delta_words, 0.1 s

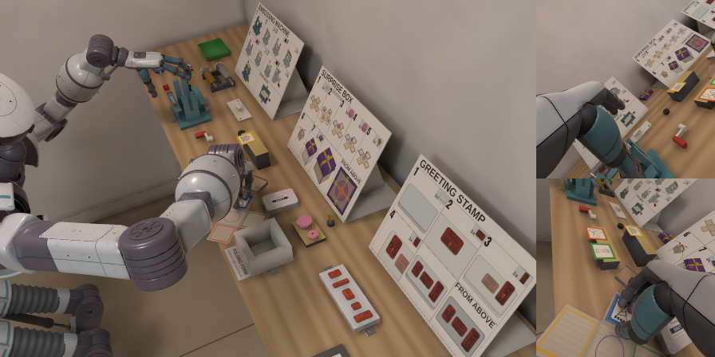R -230 1139 1284, -11 99 -6, 36 10 93, 24, tips 19 28 153, 33 73 154, 8 72 153. L -462 966 1706, 39 91 15, -92 40 -1, 119, tips 21 14 152, 30 -130 154, 6 -130 154. Camera 2011, -8 64 76, 99 12 0

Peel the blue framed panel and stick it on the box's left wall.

R right 1 up 6 near 2 tipleft 1 open 1t500500500i500499500m500499500 L right 1 down 1 tipaway 0t500500500i500500500m500500500
